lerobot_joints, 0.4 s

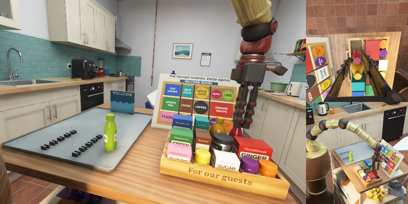R joints 46 49 17 59 0 55 -137, 557 -540 143, -1 0 -100, -100 -2 1, 39. Torso joints 361. Base. Camera 39 -360 288, 95 22 -22, 24 -97 7
{"j1.pos": 45.7, "j2.pos": 48.8, "j3.pos": 17.4, "j4.pos": 59.3, "j5.pos": -0.1, "j6.pos": 54.6, "j7.pos": -136.7, "grip.pos": 30, "t1.pos": 361.4, "forward.pos": 0.0, "left.pos": 0.0, "turn_left.pos": 0.0}

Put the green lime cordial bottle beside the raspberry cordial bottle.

{"j1.pos": 44.5, "j2.pos": 41.3, "j3.pos": 19.2, "j4.pos": 65.8, "j5.pos": 0.4, "j6.pos": 54.1, "j7.pos": -136.3, "grip.pos": 30, "t1.pos": 361.5, "forward.pos": 0.1, "left.pos": -0.1, "turn_left.pos": 0.0}
